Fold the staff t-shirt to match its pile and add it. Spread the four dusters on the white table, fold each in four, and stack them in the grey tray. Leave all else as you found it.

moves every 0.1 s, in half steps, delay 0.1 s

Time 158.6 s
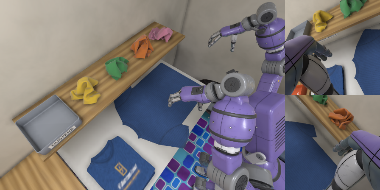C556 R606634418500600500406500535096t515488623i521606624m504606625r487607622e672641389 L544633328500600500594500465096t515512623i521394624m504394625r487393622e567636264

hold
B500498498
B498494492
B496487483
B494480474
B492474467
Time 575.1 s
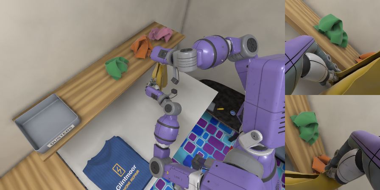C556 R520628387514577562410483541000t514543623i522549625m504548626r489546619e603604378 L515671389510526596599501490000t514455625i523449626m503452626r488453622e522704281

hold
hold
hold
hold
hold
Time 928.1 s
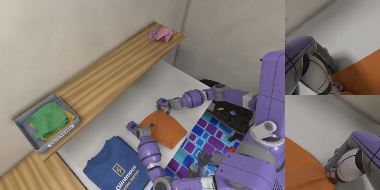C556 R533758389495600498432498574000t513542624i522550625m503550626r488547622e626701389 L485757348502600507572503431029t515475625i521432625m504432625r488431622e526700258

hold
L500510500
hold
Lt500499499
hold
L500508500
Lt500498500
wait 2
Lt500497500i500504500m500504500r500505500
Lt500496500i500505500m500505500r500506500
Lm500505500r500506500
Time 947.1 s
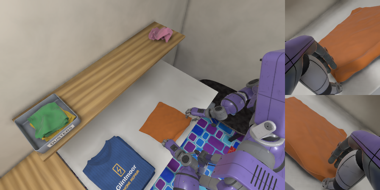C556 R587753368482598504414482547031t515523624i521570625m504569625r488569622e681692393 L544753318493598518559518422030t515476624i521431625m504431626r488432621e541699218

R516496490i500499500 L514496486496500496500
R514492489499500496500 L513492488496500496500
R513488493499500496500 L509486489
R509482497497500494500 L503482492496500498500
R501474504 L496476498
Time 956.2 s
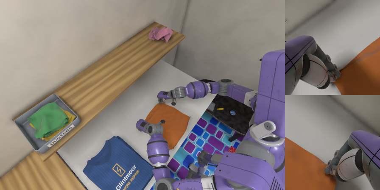C556 R536751401494600497415497553000t513551621i521545624m501551626r487547621e634696396 L501751350501600506577503436000t514454622i522451625m504456623r487453622e528704256

R523460486501498501500 L522460485503504503500
R527464485501498501500 L526464484501504501500
R530466482503498503500 L530466482501504501500t506472484i497519489m501504496r500496500
R532470481503498503500 L533468480503504503500
R533474480500498503500 L535472478t506471483i497520489m501505496
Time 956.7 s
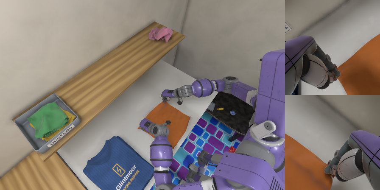C556 R542741397492600499414493551000t513551621i521545624m502551626r487547621e641693399 L507741346499600509574507433000t514454622i522451625m504455623r488451622e527701250

R535476478500496503500e534486512 L536476477501504501500t504477487i498517492m500504498e496490476
R536480477 L537480478501504501500t503485492i499513495m500502499
R539482477501498501500 L537482475500504503500t502493496i500508497m500499501
R540486476501498501500 L540486476503502503500t500502499i500503499m500497501
R539490477501498501500 L540490476503502503500t499508502i497496502m500497502
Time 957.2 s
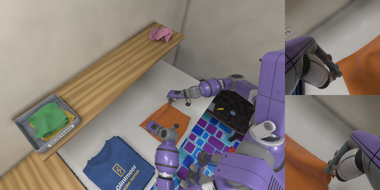C556 R551735391489599500413490549000t513551621i521545624m502551626r487547621e650691401 L516735340496599510572510431000t514451620i524453625m503453624r487449622e527700244

R532494481501498501500 L536494480501504501500i499498501
R523496486500498503500 L524496485t499506501
R513498493 L512500492m500497501
hold
Lt499505501i500499500m499497501
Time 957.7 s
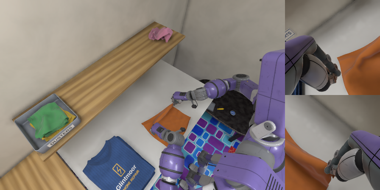C556 R557734388487599501413488547000t513551621i521545624m502551626r487547621e656690401 L523734336496599512571511430000t514455620i523450626m503453624r487449622e529700239

hold
L498500504i501499500m499497501
R497502500 L491500511500504500500t499507501i501496501m500495501r500496500
L482502522499506499500t500513502i500487502m500489501r500492499
R496504501 L469506537497510497500t501516502i500483501m500485500r500487500
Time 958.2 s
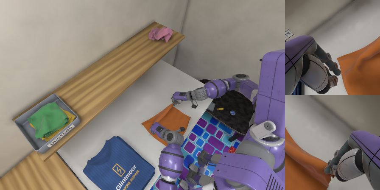C556 R557734388487599501413489547000t513551621i521545624m502551626r487547621e656690401 L522734337496599511569511429000t513461621i524447626m502447626r487447622e529700240

R494504503 L462510547497514497500t501513502i499484500m501486500r500491499
R491504503 L461514549497516497500t501507501i499492499r500490500
R493504501503500500500 L465518547496516496500t501502501e485490539
R493506501 L466520546496516496500i499501499
R493508501 L468524544497514497500
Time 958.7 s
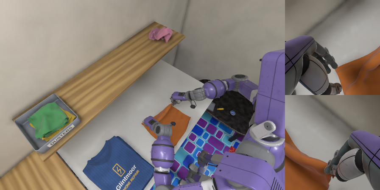C556 R555735388487599502413488547000t513551621i521545624m502551626r487547621e655691401 L513738349501600508560506420030t514476624i522430626m503431626r487432621e525699249

R490508501 L473534542497514497500
R490506501 L476540539496512498500t501499500i499501499m501500499
R493506501 L479536531497510500500
R496504501 L488530522499506499500i499500500
R497502500 L494516511
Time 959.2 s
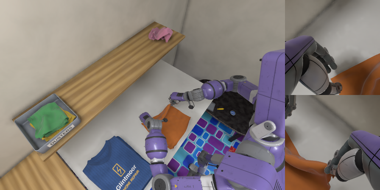C556 R553737389487599502413488547000t513551621i521545624m502551626r487547621e653692400 L507746359503600504551502414028t515475624i521432625m504431625r487431621e525699260

hold
L499500499501500501500
hold
hold
L499506501
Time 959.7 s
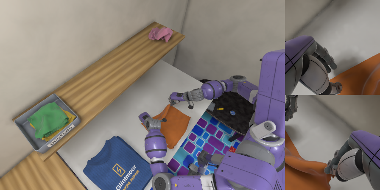C556 R553737388487599502413488547000t513551621i521545624m502551626r487547621e653692400 L506748360504600505551502414028t515475624i521431625m504431625r487431621e525699261

L496512504
L494518506
L493522504
L493526501
L494526503
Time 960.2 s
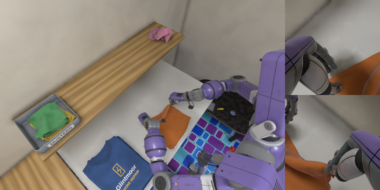C556 R553737388487599502413488547000t513551621i521545624m502551626r487547621e653692400 L505752360504600505551502414028t515475624i521431625m504431625r487431621e526700262

L497522503
L499518501
hold
hold
hold
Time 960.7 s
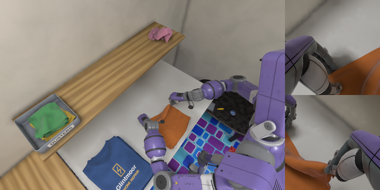C556 R553737388487599502413488547000t513551621i521545624m502551626r487547621e653692400 L504756361504600505551502414028t515475624i521431625m504431625r487431621e527702263

hold
L500504500
L500508500
L500510500
L500508500
L500508500
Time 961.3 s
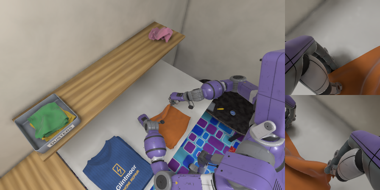C556 R553737388487599502413488547000t513551621i521545624m502551626r487547621e653692400 L504757361504600505551502414028t515475624i521431625m504431625r487431621e527702264

L500508500t500498500i500502499r500504500
L500510500t501493499i500505499m500502500r500505500
L500510500497500500500t501488497i500507498m500503499
R499502501 Lt501487497i500507499m500503499
L500508500500500500500t501493499r500502500
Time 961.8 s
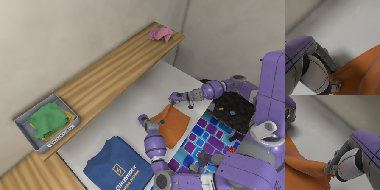C556 R553737388487599502413488547000t513551621i521545624m502551626r487547621e653692400 L504758361504600504551501414017t516468622i521437624m504433624r487436621e527702264

Lt500501501i500500501m500501501
L503506497t500504502r500503500
L501508499t499505502
Lm500501501r500502500
Lr500502500
Lt499504501
Lt500501501i500501500m500501501
Lt501488496i500509497m500505499r500501500
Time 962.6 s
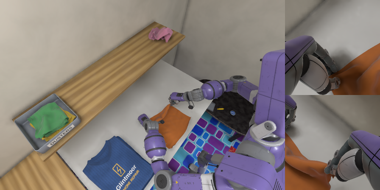C556 R553737388487599502413488547000t513551621i521545624m502551626r487547621e653692400 L504758361503600505551502414013t516465623i521438625m504435624r487441621e528703264

Lt503474489i499517494m500510497
Lt505466481i499521491m500513495r500501500
Lr500502500
Lt505471483i501520491m500509497
L500510497t506470483m501509497r500502500
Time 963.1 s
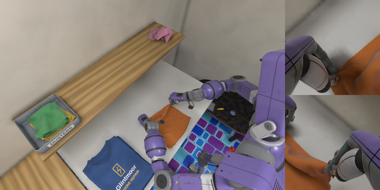C556 R553737388487599502413488547000t513551621i521545624m502551626r487547621e653692400 L504758361503600505550502414000t514457621i517443623m504442623r488442621e528703264

L500510497i503522491m501509497r500502500
Lt506469482m501509496r500503500
Lt506469482i502523490m500510496
Lt505468481i500524489m500510496r500502500
Lm500510496r500502500
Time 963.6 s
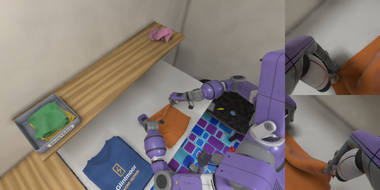C556 R553737388487599502413488547000t513551621i521545624m502551626r487547621e653692400 L504758361503600505551503414000t517457621i521443624m504444624r487446621e528703264

Lt504467481i498524489m501510496
Lt504467480m501510495r500502500
L503510497t504466480i498525488m501511495
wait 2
L503510497i498526488r500501500
Lt504465479
Lm502511495
Li497526487m502511495r500501500
Li497528486m502511495
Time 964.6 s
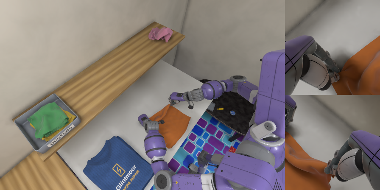C556 R553737388487599502413488547000t513551621i521545624m502551626r487547621e653692400 L504758361503600505551502414000t518455621i522443626m503447624r487449621e528703264

Lt503472482r500502500
hold
L500510497
hold
L500500500500500500500
L500498497m499510495
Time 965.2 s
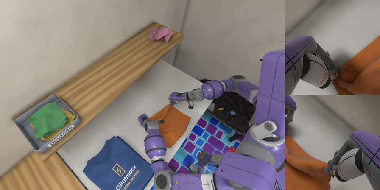C556 R553737388487599502413488547000t513551621i521545624m502551626r487547621e653692400 L505758361504600505551502414000t518450620i521444626m506448624r487452621e528703264

L500494494500498500500
L503482492499494501500
L507468490501492501500t504473482i498528486
L509462489501494501500
L510464488501494501500
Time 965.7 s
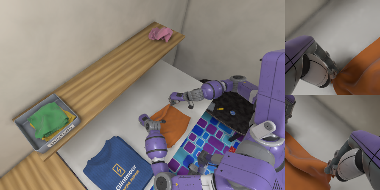C556 R553737389487599502413488547000t513551621i521545624m502551626r487547621e653692400 L505753359502600506554503416000t517448619i521444626m503451623r487452621e527702262

L512466486501494501500
L514468486501494501500
L510480490500496500500
hold
L500500500
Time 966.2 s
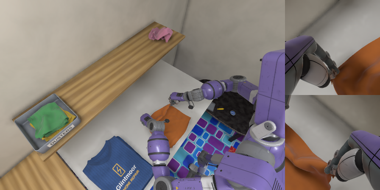C556 R553737389487599502413488547000t513551621i521545624m502551626r487547621e653692400 L508746356501600506558505418000t517447619i521444626m503451623r487452621e527701258

hold
hold
R501496501 L507482493501498501500
R501490501499500501500 L512466486503494500500
R504488502 L515460481504494502500
R504488502 L518464478504494502500
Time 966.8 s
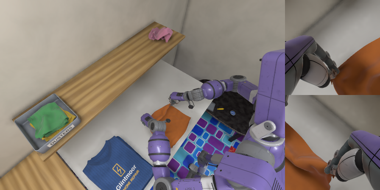C556 R553736389487599501413488547000t513551621i521545624m502551626r487547621e653692401 L509742355501600507559506419000t517447619i521444626m503451623r487452621e526701256

R504490504500502500500 L522468477503492503500
R503490503 L522474477501492501500
R506492503 L523478475501494501500
R507492502 L526480472503494503500e501494475
R507492502 L530484471503492503500
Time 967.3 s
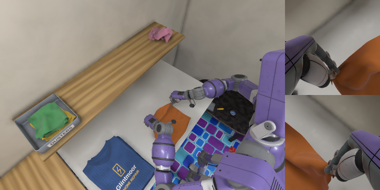C556 R554733389487599501413488548000t513551621i521545624m502551626r487547621e654690401 L514734349498599510564509424000t517447619i521444626m503451623r487452621e526701251

R507494502 L530486471501492501500
R507496502 L526492475501494501500
R506496500 L519496479
R503498500 L510500488
L504500496
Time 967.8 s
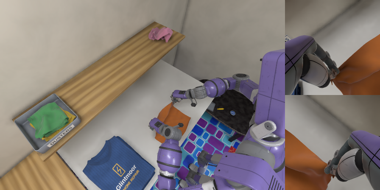C556 R556732390487599501413488548000t513551621i521545624m502551626r487547621e656689402 L521731343496599512568512427000t517447619i521444626m503451623r487452621e528701245

hold
hold
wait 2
R501500501 L499500499
R503500503 L497500497
R504500504 L497500494
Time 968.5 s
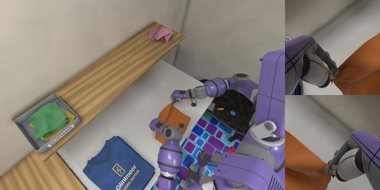C556 R556732390487599501413488548000t513551621i521545624m502551626r487547621e656689402 L521731342496599512568512427000t517447619i521444626m503451623r487452621e528701244

R504500507 L496500493
R504500507 L496500493
R506500506 L496500496
R506500506 L496500496
R506500506 L494502494
